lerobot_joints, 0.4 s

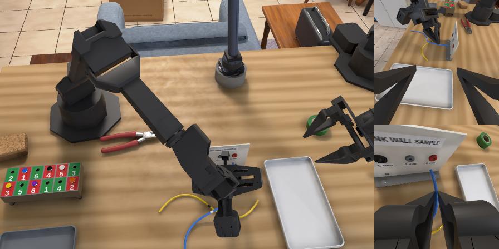R joints 32 34 78 36 77 33, 401 -116 64, -38 44 -81, 29 89 35, 3. L joints 36 21 88 52 53 98, 410 55 157, -5 -75 -66, -100 5 1, 66. Camera 757 -315 764, -61 14 -78, 22 98 0
{"right_j1.pos": 32.3, "right_j2.pos": 33.9, "right_j3.pos": 78.5, "right_j4.pos": 36.4, "right_j5.pos": 76.7, "right_j6.pos": 33.4, "right_grip.pos": 5, "left_j1.pos": 36.2, "left_j2.pos": 20.5, "left_j3.pos": 88.3, "left_j4.pos": 51.8, "left_j5.pos": 53.4, "left_j6.pos": 97.9, "left_grip.pos": 100}

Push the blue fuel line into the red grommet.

{"right_j1.pos": 31.9, "right_j2.pos": 32.5, "right_j3.pos": 80.3, "right_j4.pos": 37.6, "right_j5.pos": 76.2, "right_j6.pos": 35.2, "right_grip.pos": 0, "left_j1.pos": 36.2, "left_j2.pos": 20.5, "left_j3.pos": 88.3, "left_j4.pos": 51.8, "left_j5.pos": 53.4, "left_j6.pos": 97.9, "left_grip.pos": 100}
